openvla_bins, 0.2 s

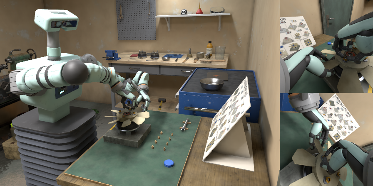R -48 84 1136, 4 95 32, 95 7 -30, 1, tips 15 30 90, 15 48 92, 6 38 53. L -4 92 1165, -43 89 -18, -70 -20 68, 20, tips 13 -16 105, 12 -61 106, 5 -36 62. Base. Camera 583, -4 -95 -32

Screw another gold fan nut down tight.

129 128 129 126 87 114 0 128 124 129 127 132 130 128 128 128 128 128 128 128 128 128 55 128 128 128 128 128 128 128 128 128 128 128 128
